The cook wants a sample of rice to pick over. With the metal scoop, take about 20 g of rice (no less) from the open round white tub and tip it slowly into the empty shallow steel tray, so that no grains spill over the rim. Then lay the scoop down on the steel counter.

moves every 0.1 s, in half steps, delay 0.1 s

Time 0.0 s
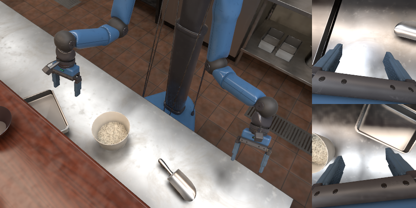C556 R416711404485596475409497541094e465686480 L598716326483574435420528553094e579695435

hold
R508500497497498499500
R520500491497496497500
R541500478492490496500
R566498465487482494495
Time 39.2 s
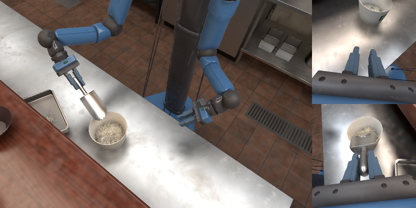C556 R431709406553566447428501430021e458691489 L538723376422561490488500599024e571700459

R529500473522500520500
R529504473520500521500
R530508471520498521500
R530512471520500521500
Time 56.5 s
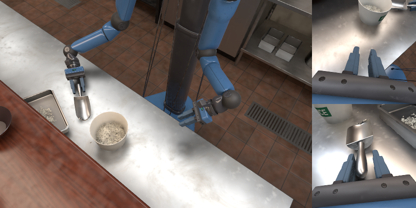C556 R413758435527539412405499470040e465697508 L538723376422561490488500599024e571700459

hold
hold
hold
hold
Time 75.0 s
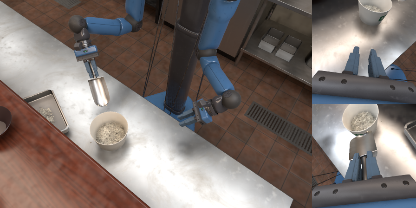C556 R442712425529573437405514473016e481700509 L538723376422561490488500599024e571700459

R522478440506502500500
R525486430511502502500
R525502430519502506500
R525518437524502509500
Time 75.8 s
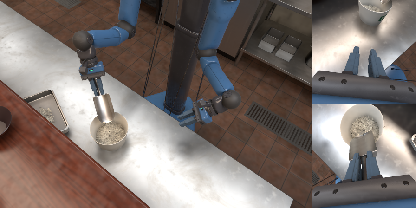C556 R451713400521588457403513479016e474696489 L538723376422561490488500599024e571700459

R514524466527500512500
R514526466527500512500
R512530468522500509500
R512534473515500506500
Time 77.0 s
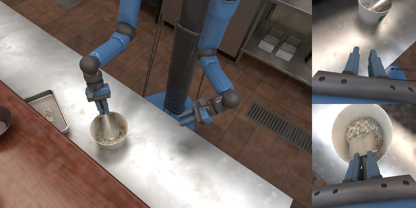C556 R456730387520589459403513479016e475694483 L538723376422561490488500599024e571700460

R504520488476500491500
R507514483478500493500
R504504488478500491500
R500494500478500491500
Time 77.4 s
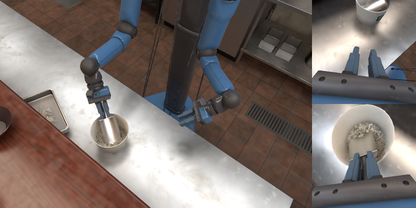C556 R457734385526578444404515476016e476696489 L538723376422561490488500599024e571700459

R497486510473500490500
R494484515471500489500
R494486519473500488500
R495488516473500490500
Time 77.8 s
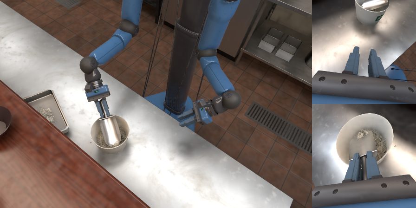C556 R456732386532564430405518473016e477698497 L538723376422561490488500599024e571700459

R496492514473500490500
R494492515473500488500
R494488519473500488500
R493484522473500490500
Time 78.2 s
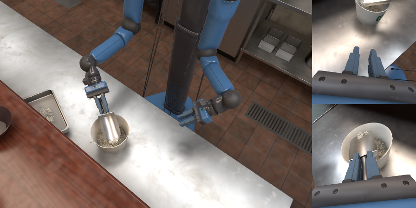C556 R455730389536545418407519469016e479699503 L538723376422561490488500599024e571700459

R492484520476500491500
R493488517478500493500
R496492512485500494500
R498496507492500496500
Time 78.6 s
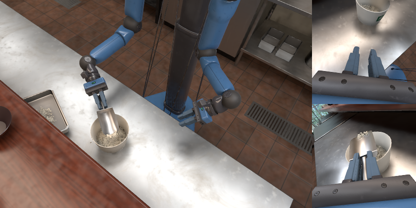C556 R454727393539526412408520466016e481700506 L538723376422561490488500599024e571700459

R501496502495500498500
hold
hold
hold
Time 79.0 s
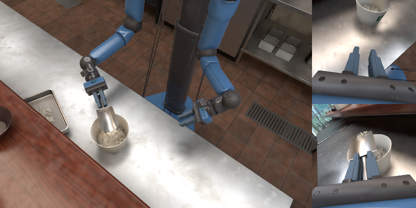C556 R453727394539522411408520465016e481700507 L538723376422561490488500599024e571700459

hold
hold
R494500502
R487500505497500499500
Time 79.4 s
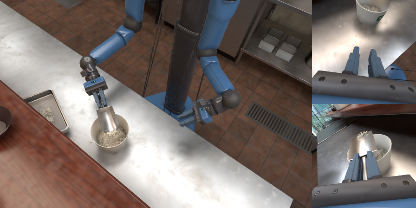C556 R453727394539522411408520465016e481700507 L538723376422561490488500599024e571700459

R477500508492504496500
R467502514490510495500
R453502518490514495500
R443502519492516496500
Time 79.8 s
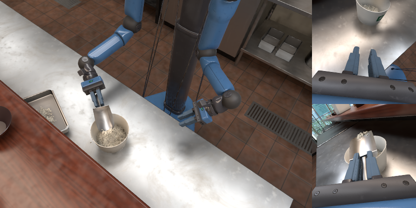C556 R448727396536517408408520467016e480700507 L538723376422561490488500599024e571700459

R437502519495518498500
R437502519497518497500
R436502518499518498500
R436504518499518498500
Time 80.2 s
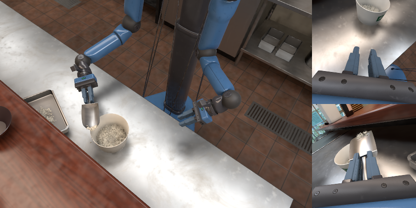C556 R435728400524512404405522479016e479700507 L538723376422561490488500599024e571700459

R436504518502518499500
R436504518504518499500
R436504518506518498500
R434508518508518499500
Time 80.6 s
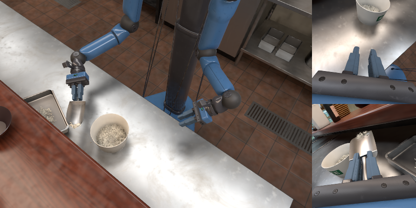C556 R421729404511514402403523492016e477699507 L538723376422561490488500599024e571700459

R434510516510518499500
R436510516509518497500
R437512515509520497500
R441516514509520497500
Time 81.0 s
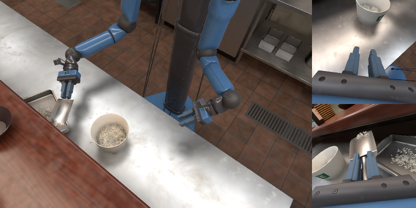C556 R406731408498521402403524507016e473699506 L538723376422561490488500599024e571700459

R451520512508518497500
R462520511506514498500
R475516507504510499500
R489510504
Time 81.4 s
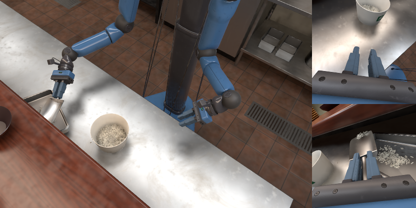C556 R395735411486527405406526521016e470698505 L538723376422561490488500599024e571700459

R496504501500502500500
hold
hold
hold
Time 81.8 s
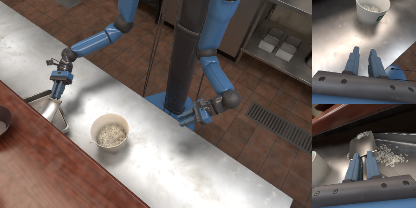C556 R393737411484528405406526523016e470698505 L538723376422561490488500599024e571700459

hold
hold
R501502502505500502500
R501504502510500505500
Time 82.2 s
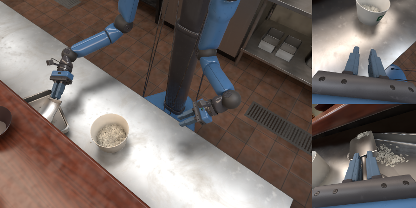C556 R394737411484528405406526523016e470698505 L538723376422561490488500599024e571700459

R500502500518500509500
R500498500525500512500
R499492503529500516500
R496488506527498518500
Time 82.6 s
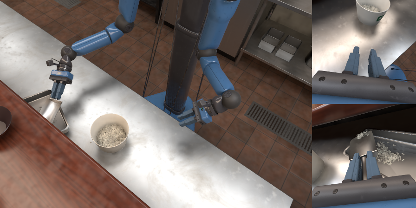C556 R394738411482539410405517526016e471698505 L538723376422561490488500599024e571700459

R493488504526496521500
R493490504525494523500
R493490504522494526500
R497490503520492527500
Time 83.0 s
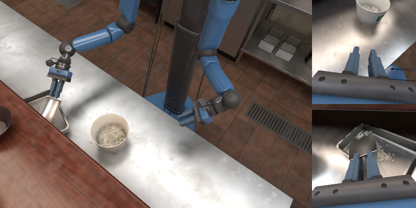C556 R392736412477554419403496525016e472699504 L538723376422561490488500599024e571700459

R499492503517492526500
R499494503517492526500
R498496501515490526500
R498496501513490525500
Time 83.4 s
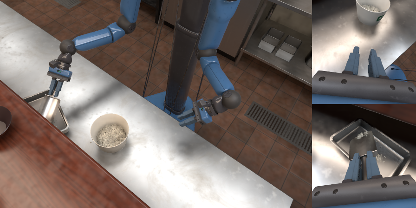C556 R392734413470560426405473517016e474699504 L538723376422561490488500599024e571700459

R499496503511490526500
R499496504510490524500
R499496504510492522500
R498498505508492523500
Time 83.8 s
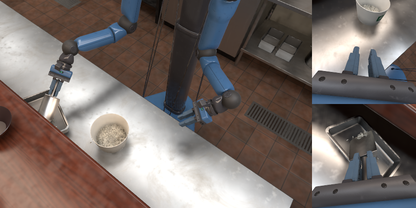C556 R391734413464561429411455506016e475699505 L538723376422561490488500599024e571700459

R498500505507490521500
R498500505506490519500
R498500507505492520500
R498500507503492522500
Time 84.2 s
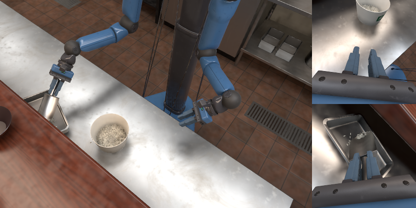C556 R391734414459559430419441497016e477699506 L538723376422561490488500599024e571700459

R498500507505492521500
R498500507505492520500
R496500508505492520500
R496502508505492520500
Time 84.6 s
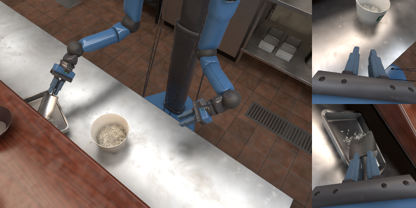C556 R390734416455555430430429490016e479700508 L538723376422561490488500599024e571700459

R496500508503492520500
R496500508503492520500
R497502510505492520500
R497502510505492520500
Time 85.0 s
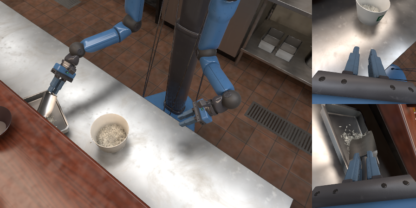C556 R389734417451550428442420484016e481700509 L538723376422561490488500599024e571700459

R496500508505492520500
R496500508505492520500
R498502507505492520500
R498502507505494520500
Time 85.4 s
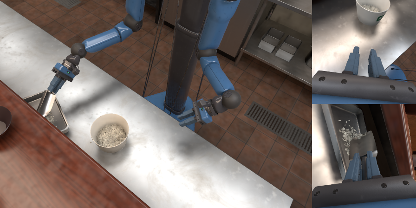C556 R388735419449545427456413477016e482700510 L538723376422561490488500599024e571700459

R496502508504494518500
R496502508504492518500
R496502508503492520500
R498502507503492522500
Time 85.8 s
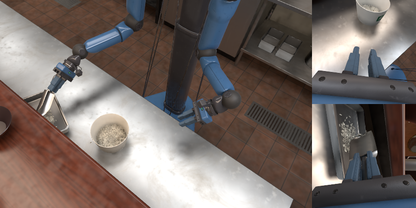C556 R388736421447540425470409472016e483700511 L538723376422561490488500599024e571700459

R498502507505492521500
R498502507505490521500
R498502505505490521500
R498502505506490523500
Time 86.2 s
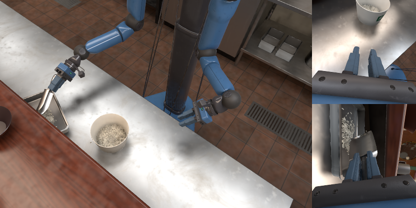C556 R387736422446534423487406468016e483700512 L538723376422561490488500599024e571700459

R498502505506490523500
R498502505507490525500
R497504503505490528500
R499504503505490528500
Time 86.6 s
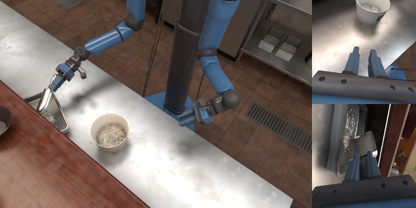C556 R386737423446528420506407463016e483700512 L538723376422561490488500599024e571700459

R501504502507490525500
R500502500506490523500
R500502500504492518500
R501500502501496510500
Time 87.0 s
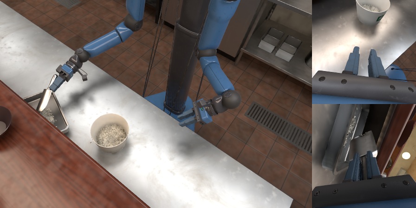C556 R386738423448521417527412461016e482700511 L538723376422561490488500599024e571700459

R500500500502498506500
R500500500
hold
hold
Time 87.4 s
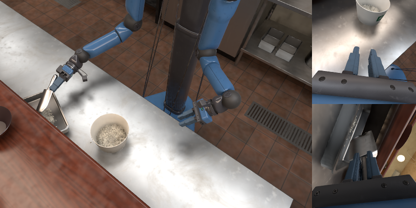C556 R386739424448520417532414460016e481700511 L538723376422561490488500599024e571700459

hold
hold
R502490499497502492500
R502482499495506485500
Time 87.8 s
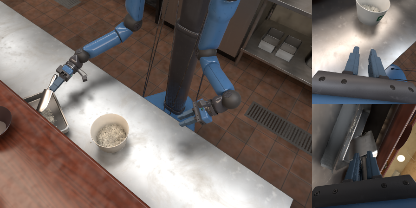C556 R386738424448520417532414460016e481700511 L538723376422561490488500599024e571700459

R503472497492510475500
R503466497489514468500
R502462499490516463500
R501464497489516462500
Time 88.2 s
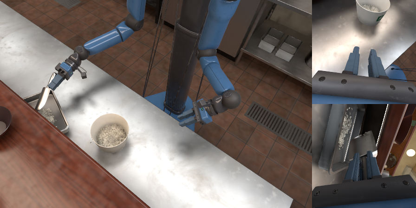C556 R386733423447525419513408463016e484700512 L538723376422561490488500599024e571700459

R501466497486516460500
R501466497485518456500
R503464497486520452500
R509464495484520448500
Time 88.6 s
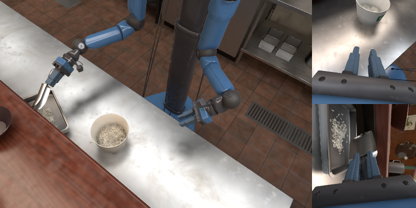C556 R387726423446535423480406471016e485700513 L538723376422561490488500599024e571700459

R520466495484518446500
R533468493486514446500
R548468492486512446500
R564472491488508445500
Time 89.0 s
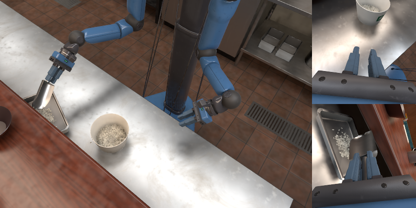C556 R391719421452548426442420486016e483700512 L538723376422561490488500599024e571700459

R579476490489502444500
R593478487489498444500
R604482483492496446500
R611486483495494447500
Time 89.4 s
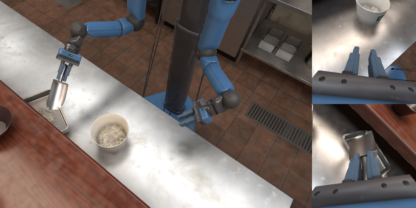C556 R408713419472558423414450494016e485700512 L538723376422561490488500599024e571700459

R612488483497492448500
R614492482500492449500
R612494481502496449500
R600498483504500450500
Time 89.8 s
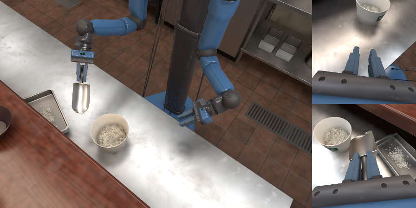C556 R432711415499562422401486490016e487700514 L538723376422561490488500599024e571700459

R585500488504502456500
R561504492502502474500
R538504493501502489500
R520502497
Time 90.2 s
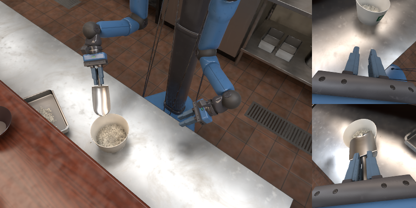C556 R450711413516562423402516492016e489700516 L538723376422561490488500599024e571700459

R506500500
hold
hold
hold
